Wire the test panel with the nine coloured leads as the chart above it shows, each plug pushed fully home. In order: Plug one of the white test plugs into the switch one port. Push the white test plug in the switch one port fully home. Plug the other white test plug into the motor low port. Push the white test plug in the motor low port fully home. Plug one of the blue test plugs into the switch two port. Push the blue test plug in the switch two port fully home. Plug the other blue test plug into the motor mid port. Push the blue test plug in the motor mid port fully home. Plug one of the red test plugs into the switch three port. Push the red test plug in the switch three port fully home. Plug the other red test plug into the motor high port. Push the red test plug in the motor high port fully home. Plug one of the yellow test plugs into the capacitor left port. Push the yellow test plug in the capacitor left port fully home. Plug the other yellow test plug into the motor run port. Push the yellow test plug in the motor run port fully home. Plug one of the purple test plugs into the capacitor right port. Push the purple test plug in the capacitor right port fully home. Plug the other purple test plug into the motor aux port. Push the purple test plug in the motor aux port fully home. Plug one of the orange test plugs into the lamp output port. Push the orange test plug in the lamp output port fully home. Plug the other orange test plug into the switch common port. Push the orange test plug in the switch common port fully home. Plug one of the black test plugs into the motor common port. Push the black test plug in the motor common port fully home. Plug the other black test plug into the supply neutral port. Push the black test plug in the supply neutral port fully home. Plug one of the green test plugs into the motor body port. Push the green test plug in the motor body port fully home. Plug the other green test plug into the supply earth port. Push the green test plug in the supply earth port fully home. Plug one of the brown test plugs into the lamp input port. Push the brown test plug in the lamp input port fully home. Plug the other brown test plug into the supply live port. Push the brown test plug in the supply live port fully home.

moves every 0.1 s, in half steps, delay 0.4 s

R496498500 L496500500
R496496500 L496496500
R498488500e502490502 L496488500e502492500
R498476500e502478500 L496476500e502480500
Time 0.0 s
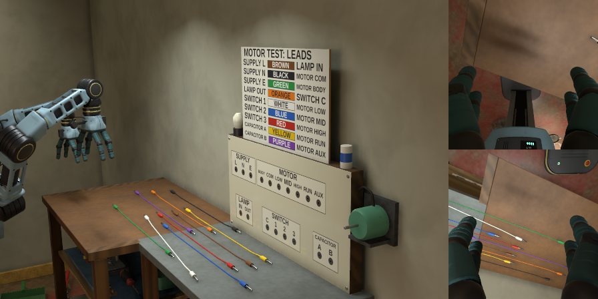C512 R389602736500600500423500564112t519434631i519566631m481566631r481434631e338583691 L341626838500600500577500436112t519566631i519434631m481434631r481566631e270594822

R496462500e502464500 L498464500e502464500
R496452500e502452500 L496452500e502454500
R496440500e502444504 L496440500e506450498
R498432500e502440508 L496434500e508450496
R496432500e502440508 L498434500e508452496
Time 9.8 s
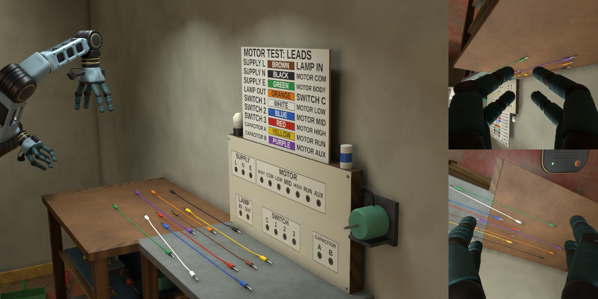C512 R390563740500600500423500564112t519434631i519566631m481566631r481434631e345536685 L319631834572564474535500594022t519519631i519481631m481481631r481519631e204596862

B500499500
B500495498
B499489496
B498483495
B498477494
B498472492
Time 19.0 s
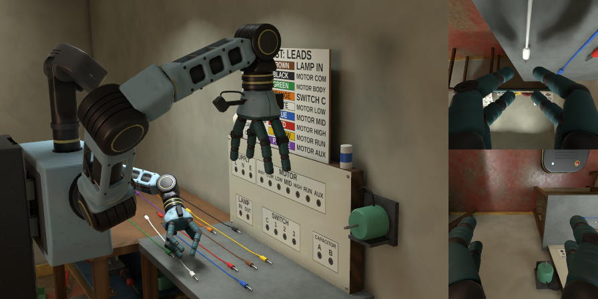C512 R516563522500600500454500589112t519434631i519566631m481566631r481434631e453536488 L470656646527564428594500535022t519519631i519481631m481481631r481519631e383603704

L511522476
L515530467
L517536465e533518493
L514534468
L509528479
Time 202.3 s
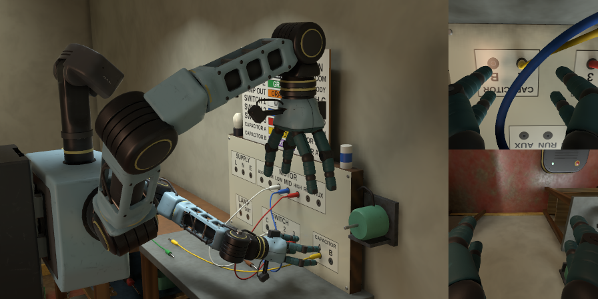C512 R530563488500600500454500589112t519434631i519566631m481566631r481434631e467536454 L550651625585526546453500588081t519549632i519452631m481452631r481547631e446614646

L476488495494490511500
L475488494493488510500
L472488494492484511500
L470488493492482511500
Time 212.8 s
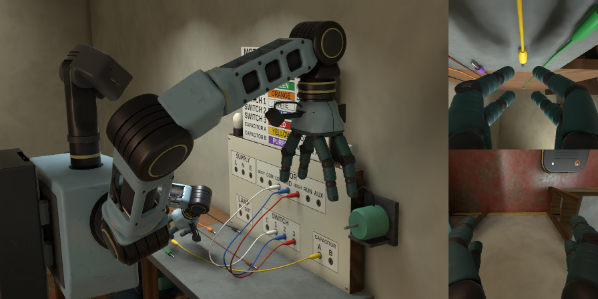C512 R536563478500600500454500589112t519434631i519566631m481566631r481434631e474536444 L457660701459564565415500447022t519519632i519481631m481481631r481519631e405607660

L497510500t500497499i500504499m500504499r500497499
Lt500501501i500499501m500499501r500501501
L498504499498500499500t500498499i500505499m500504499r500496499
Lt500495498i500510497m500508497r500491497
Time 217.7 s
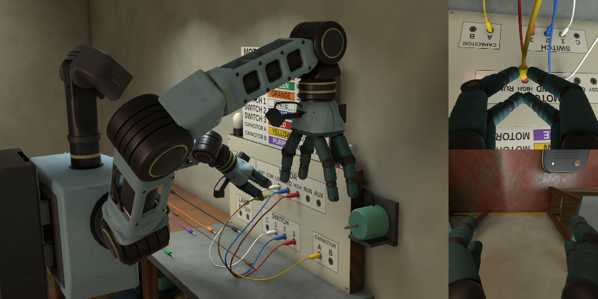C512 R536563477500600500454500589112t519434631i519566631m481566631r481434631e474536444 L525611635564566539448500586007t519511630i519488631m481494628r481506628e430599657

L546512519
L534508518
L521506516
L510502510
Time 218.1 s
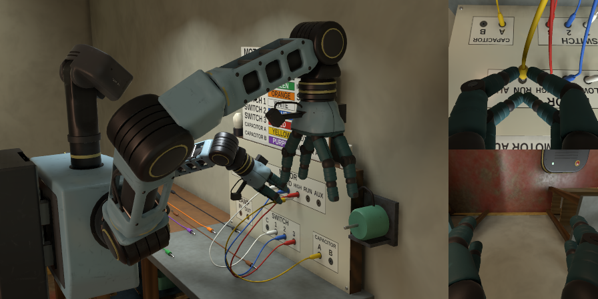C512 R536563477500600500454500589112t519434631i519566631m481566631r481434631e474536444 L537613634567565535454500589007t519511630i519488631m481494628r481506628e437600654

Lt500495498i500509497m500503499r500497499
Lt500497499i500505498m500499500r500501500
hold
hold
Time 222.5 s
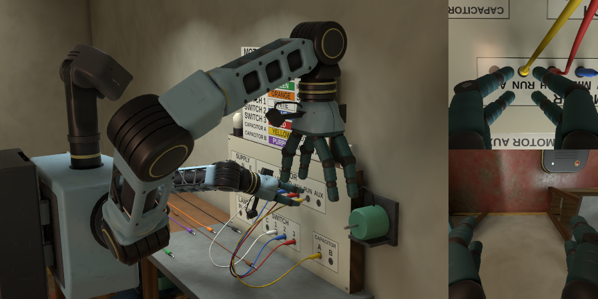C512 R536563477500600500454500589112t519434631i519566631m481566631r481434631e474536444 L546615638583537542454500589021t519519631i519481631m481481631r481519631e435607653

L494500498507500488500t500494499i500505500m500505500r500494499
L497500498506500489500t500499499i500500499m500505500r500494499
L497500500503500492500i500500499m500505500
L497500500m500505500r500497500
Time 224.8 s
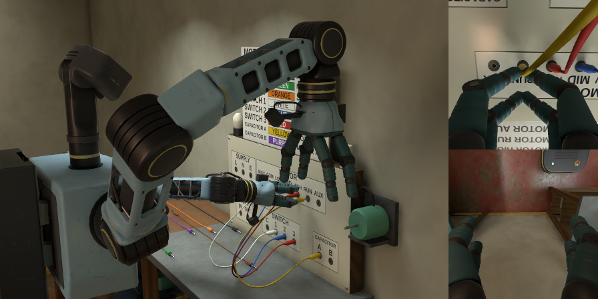C512 R536563477500600500454500589112t519434631i519566631m481566631r481434631e474536444 L546615638587522545454500589001t519507630i519490630m481495630r481504630e432610653

L526500515
L524500515
L517500510
hold
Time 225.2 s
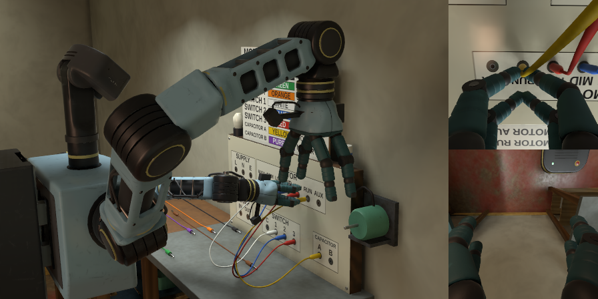C512 R535562477500600500454500589112t519434631i519566631m481566631r481434631e474536444 L547615639587522545454500589001t519507630i519490630m481495630r481504630e434610652

L511500508t500478487i500533478m500530478r500470477
L504500505t500491495i500518490m500514490r500486490
L499500502t500506500i500499499m500494499r500507499
L497500500t500512501i500491501m500486501r500514501
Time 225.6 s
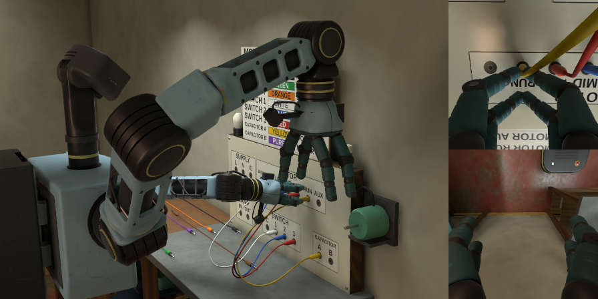C512 R535562477500600500454500589112t519434631i519566631m481566631r481434631e474536444 L549615640587522544454500589001t519507630i519490630m481495630r481504630e435609652

L496500499t500512502i500490501
Lt500509502i500490502r500510502
Lt500503501i500496501m500496501
Lt500499500
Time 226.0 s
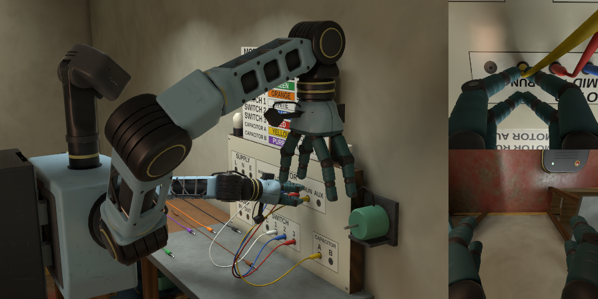C512 R536563477500600500454500589112t519434631i519566631m481566631r481434631e474536444 L549615640587522544455500589003t519509629i519489630m481494629r481506629e434609652

Li500501500
hold
hold
L493498500
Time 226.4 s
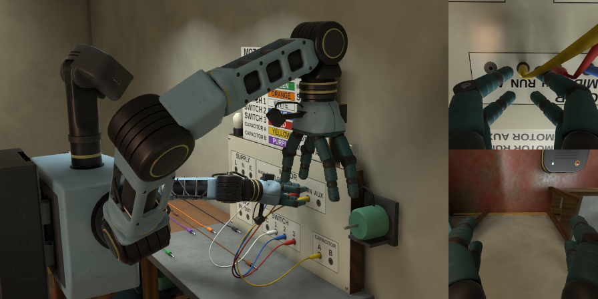C512 R536563478500600500454500589112t519434631i519566631m481566631r481434631e474536444 L549615640587521545454500589025t519521631i519480631m481482631r481518631e434610652

L485494496
L471486488498500503500
L456476479494500511500
L436466472489504522500
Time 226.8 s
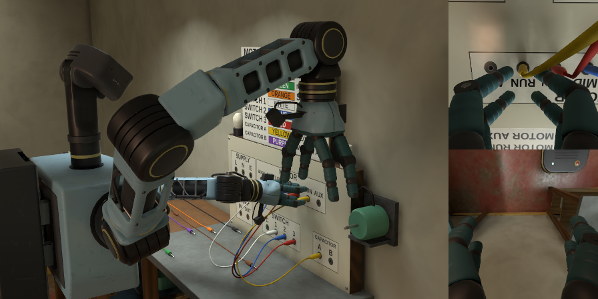C512 R536563477500600500454500589112t519434631i519566631m481566631r481434631e474536444 L549615640587521545454500589023t519519631i519480631m481481631r481519631e434610652

L417460470485510534500
L400462472483522542500
L387470477485536546500e417438543
L383486489489550542500e384440540
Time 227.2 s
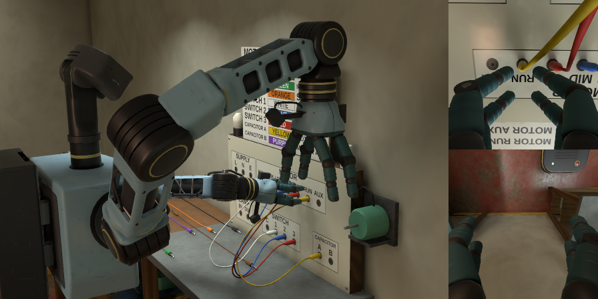C512 R536563477500600500454500589112t519434631i519566631m481566631r481434631e474536444 L545613638587524544454500589022t519519631i519480631m481481631r481519631e432609653

L383502502491560536500e355442533
L388516516494570528500
L394526525496576522500
L399532537498580516500
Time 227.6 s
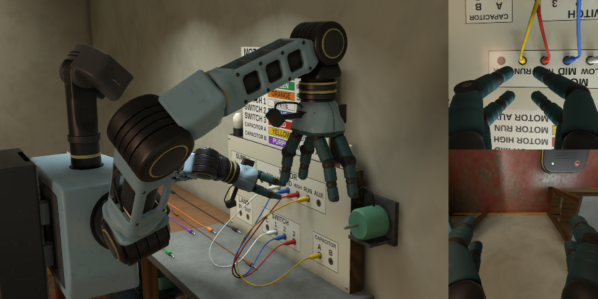C512 R536563477500600500454500589112t519434631i519566631m481566631r481434631e474536444 L531608634583545533464499593022t519519631i519481631m481481631r481519631e424602659

L405538546499580512500
L411546558498578506500
L416554565499576502500
L424558568498574499500
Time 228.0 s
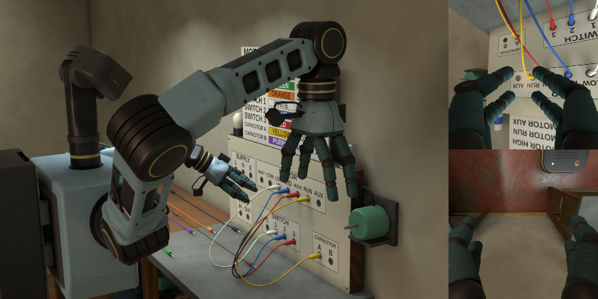C512 R536563478500600500454500589112t519434631i519566631m481566631r481434631e474536444 L512611634579561501500498600022t519519631i519481631m481481631r481519631e399593663

L429558564498568496500
L443546552497556498500
L457534537497540498500
L474520521498524499500
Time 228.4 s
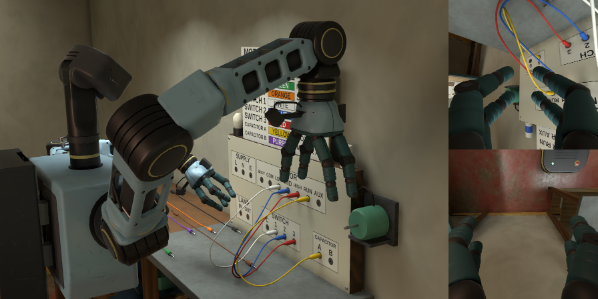C512 R536563478500600500454500589112t519434631i519566631m481566631r481434631e474536444 L497619642568566467543500590022t519519631i519481631m481481631r481519631e383587659

hold
hold
hold
hold
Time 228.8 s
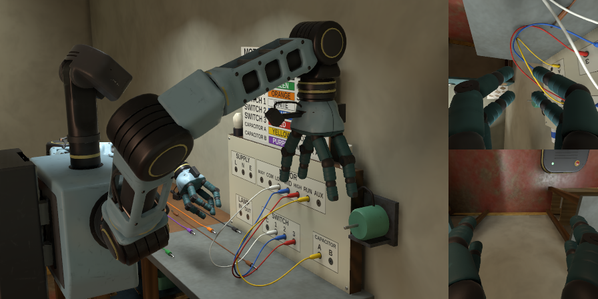C512 R536563478500600500454500589112t519434631i519566631m481566631r481434631e474536444 L486628651554564446571500571022t519519631i519481631m481481631r481519631e383588659

hold
hold
hold
L500498497
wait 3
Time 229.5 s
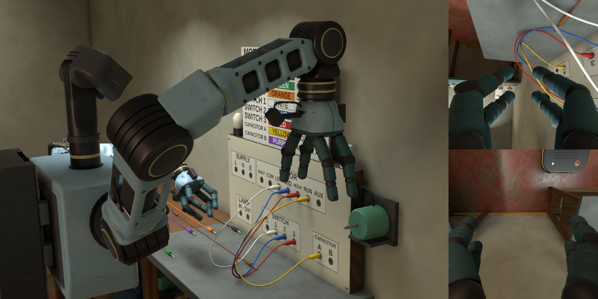C512 R536563478500600500454500589112t519434631i519566631m481566631r481434631e474536444 L485629652552564443574500567022t519519631i519481631m481481631r481519631e384589660

L498500499
B501505500
B503514500
B505524500
L496502509500500500500 B507533500
B509542500
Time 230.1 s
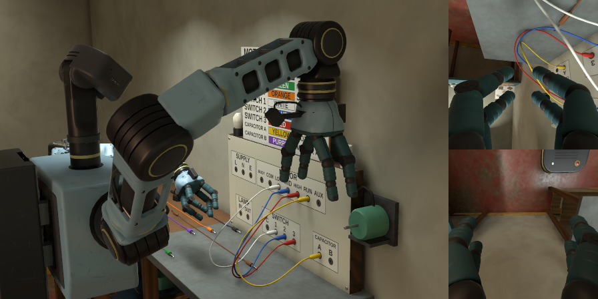C512 R536563478500600500454500589112t519434631i519566631m481566631r481434631e474536444 L485629652552564443574500567022t519519631i519481631m481481631r481519631e384589660

B511549500
B512555500
B513559499
B514562499
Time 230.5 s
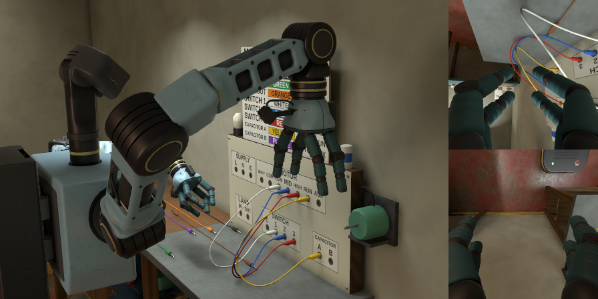C512 R533563489500600500454500589112t519434631i519566631m481566631r481434631e471536453 L482629663551564443574500567022t519519631i519481631m481481631r481519631e381589669

L497500500 B514564500
B514564500
B513561500
B512558500
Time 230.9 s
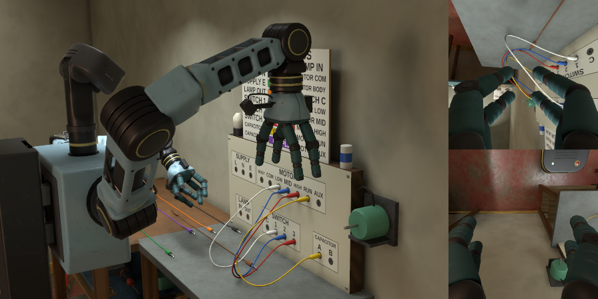C512 R527563513500600500454500589112t519434631i519566631m481566631r481434631e465536476 L476629687551564443574500567022t519519631i519481631m481481631r481519631e375589692

B511553500
B511546499
B509539500
B507531500
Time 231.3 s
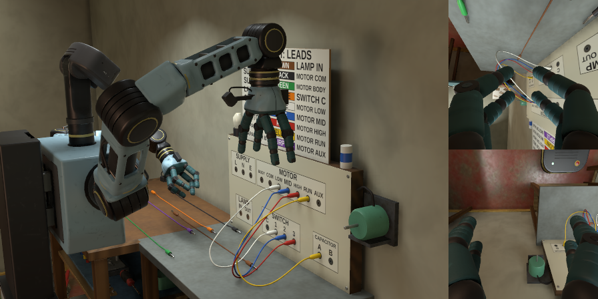C512 R519562541500600500454500589112t519434631i519566631m481566631r481434631e458536503 L468629715551564443574500567022t519519631i519481631m481481631r481519631e368589719

B504521500
B502511500
hold
hold
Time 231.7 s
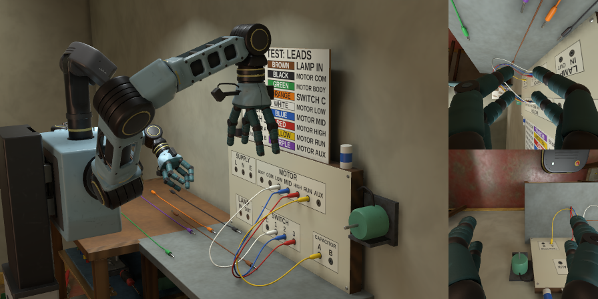C512 R514562560500600500454500589112t519434631i519566631m481566631r481434631e452536524 L463629734551564443574500567022t519519631i519481631m481481631r481519631e363589740

hold
hold
hold
hold
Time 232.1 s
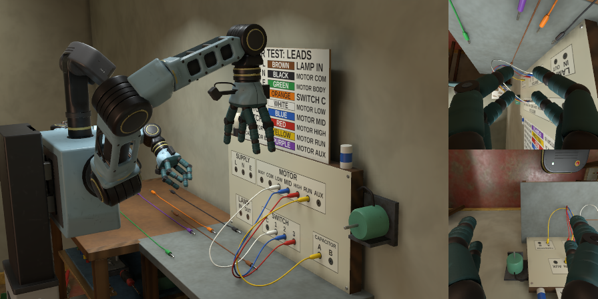C512 R513563563500600500454500589112t519434631i519566631m481566631r481434631e451537529 L462629737551564443574500567022t519519631i519481631m481481631r481519631e361589746

hold
hold
hold
hold
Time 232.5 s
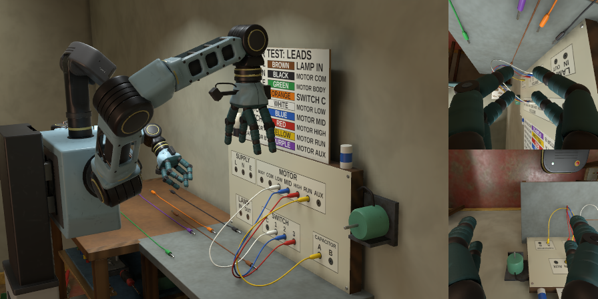C512 R513563564500600500454500589112t519434631i519566631m481566631r481434631e451536530 L462629738551564443574500567022t519519631i519481631m481481631r481519631e361589746

hold
L497508500
L497522500
L496544499
L494564501
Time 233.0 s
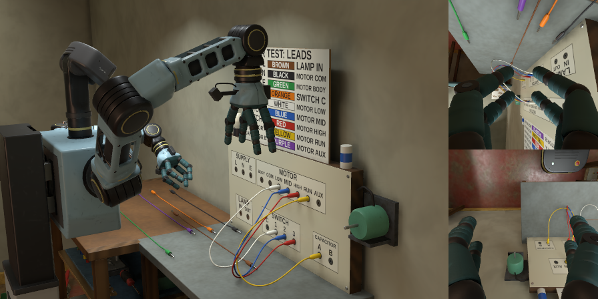C512 R513563563500600500454500589112t519434631i519566631m481566631r481434631e451536529 L462629737551564443574500567022t519519631i519481631m481481631r481519631e361589746

L493582502
L493590502500498500500
L493586502
L494576501e508544496
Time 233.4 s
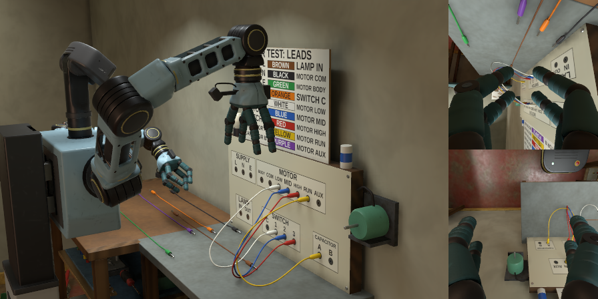C512 R513563563500600500454500589112t519434631i519566631m481566631r481434631e451536529 L462634738551564443574500567022t519519631i519481631m481481631r481519631e361589746

L494564501e503556492
L494552501e500556490
L495536504e497540490
Le499524494
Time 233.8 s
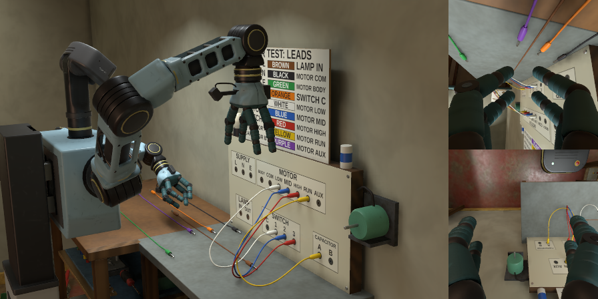C512 R513563563500600500454500589112t519434631i519566631m481566631r481434631e451536529 L462648738552564443574501567022t519519631i519481631m481481631r481519631e363592746

L497508500
hold
hold
hold
